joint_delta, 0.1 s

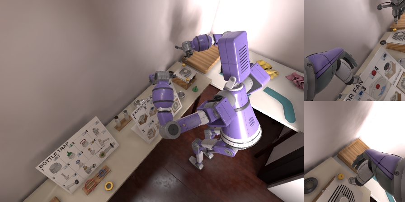R joints 135 25 -110 87 80 -104 129, 568 -170 1057, 1 0 -100, 31 -95 0, 33, tips 14 22 124, 24 70 125, 6 71 125, -10 41 63. L joints 151 79 -95 115 96 -79 21, 446 300 1183, 0 0 -100, -95 30 0, 33, tips 15 -23 124, 24 -71 126, 7 -71 125, -10 -40 66. Torso joints 438. Base. Camera -111 815 2097, 43 -37 -82, -67 -74 -2

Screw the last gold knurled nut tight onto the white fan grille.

R540537516564495507429501t500500500i500500500m500500500r500500503 L501499501500500499500501t500500500i500500500r500500500 B500500500
